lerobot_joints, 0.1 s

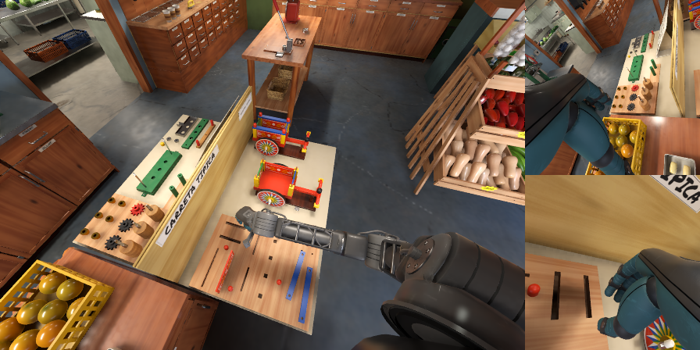R joints -4 28 -24 106 -1 -59 40, 470 -234 1006, 1 -1 -100, 99 -10 1, 31, tips 16 24 125, 24 70 126, 6 70 125, -10 40 66. L joints 36 78 6 113 98 -96 2, 420 401 1542, 0 0 -100, -88 47 0, 96, tips 15 12 123, 21 -106 124, 4 -106 125, -13 -107 122. Torso joints 732. Base. Head -48 55. Camera 209 -54 1806, 39 -43 -81, -74 -67 0
{"right_j1.pos": -4.5, "right_j2.pos": 27.7, "right_j3.pos": -23.6, "right_j4.pos": 105.6, "right_j5.pos": -0.6, "right_j6.pos": -59.1, "right_j7.pos": 40.2, "right_grip.pos": 33, "right_thumb_x.pos": 15.5, "right_thumb_y.pos": 23.8, "right_thumb_z.pos": 124.7, "right_index_x.pos": 23.6, "right_index_y.pos": 70.2, "right_index_z.pos": 125.6, "right_middle_x.pos": 6.3, "right_middle_y.pos": 70.1, "right_middle_z.pos": 125.2, "right_ring_x.pos": -9.9, "right_ring_y.pos": 40.2, "right_ring_z.pos": 65.7, "left_j1.pos": 36.2, "left_j2.pos": 78.2, "left_j3.pos": 6.3, "left_j4.pos": 113.5, "left_j5.pos": 98.2, "left_j6.pos": -96.1, "left_j7.pos": 1.7, "left_grip.pos": 100, "left_thumb_x.pos": 15.1, "left_thumb_y.pos": 12.0, "left_thumb_z.pos": 123.1, "left_index_x.pos": 21.1, "left_index_y.pos": -105.7, "left_index_z.pos": 124.2, "left_middle_x.pos": 4.0, "left_middle_y.pos": -106.2, "left_middle_z.pos": 125.3, "left_ring_x.pos": -12.5, "left_ring_y.pos": -106.9, "left_ring_z.pos": 121.5, "t1.pos": 731.7, "forward.pos": 0.0, "left.pos": 0.0, "turn_left.pos": 0.0, "pan.pos": -47.6, "tilt.pos": 54.6}

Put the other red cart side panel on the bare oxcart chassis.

{"right_j1.pos": -2.5, "right_j2.pos": 27.6, "right_j3.pos": -30.3, "right_j4.pos": 105.2, "right_j5.pos": 1.5, "right_j6.pos": -56.2, "right_j7.pos": 35.0, "right_grip.pos": 33, "right_thumb_x.pos": 15.5, "right_thumb_y.pos": 23.5, "right_thumb_z.pos": 124.7, "right_index_x.pos": 23.5, "right_index_y.pos": 70.1, "right_index_z.pos": 125.6, "right_middle_x.pos": 6.3, "right_middle_y.pos": 70.7, "right_middle_z.pos": 125.3, "right_ring_x.pos": -9.9, "right_ring_y.pos": 40.2, "right_ring_z.pos": 65.8, "left_j1.pos": 36.1, "left_j2.pos": 78.2, "left_j3.pos": 6.5, "left_j4.pos": 113.5, "left_j5.pos": 98.1, "left_j6.pos": -96.1, "left_j7.pos": 1.7, "left_grip.pos": 100, "left_thumb_x.pos": 15.0, "left_thumb_y.pos": 12.0, "left_thumb_z.pos": 123.1, "left_index_x.pos": 21.1, "left_index_y.pos": -105.7, "left_index_z.pos": 124.2, "left_middle_x.pos": 4.0, "left_middle_y.pos": -106.2, "left_middle_z.pos": 125.3, "left_ring_x.pos": -12.6, "left_ring_y.pos": -106.9, "left_ring_z.pos": 121.5, "t1.pos": 732.0, "forward.pos": 0.1, "left.pos": 0.0, "turn_left.pos": 0.0, "pan.pos": -47.5, "tilt.pos": 54.6}
